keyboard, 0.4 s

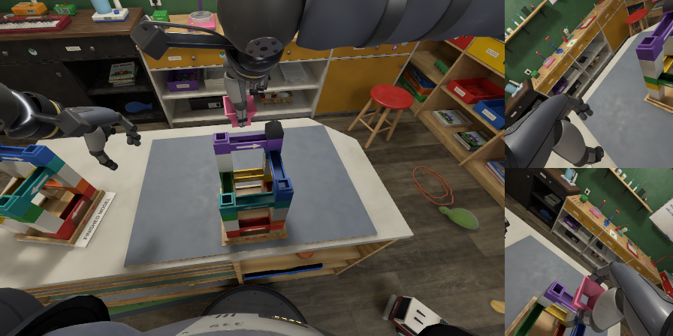R -23 246 319, 0 100 4, -15 -4 99, 31, tips 16 22 124, 24 69 125, 7 69 125, -10 43 56, -22 42 51. L -282 339 299, 0 100 0, -25 0 -97, 56, tips 15 -11 125, 24 -83 126, 6 -82 125, -10 -40 66, -22 -39 59. Base. Head 4 53. Camera 610, 0 80 60, 100 0 0

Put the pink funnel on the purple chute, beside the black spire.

R> a39 f40 w13 e2 x15
